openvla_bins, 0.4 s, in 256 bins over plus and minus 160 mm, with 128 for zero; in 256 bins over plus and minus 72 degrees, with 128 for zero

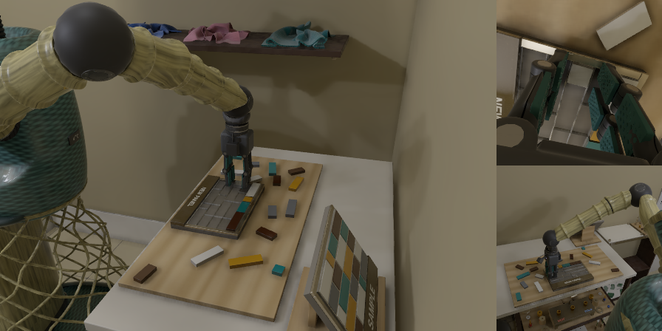R -29 37 1165, 1 89 46, 95 13 -27, 36. Base. Camera 617, -2 -89 -46

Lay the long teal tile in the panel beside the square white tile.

143 106 136 128 124 126 81 128 128 128
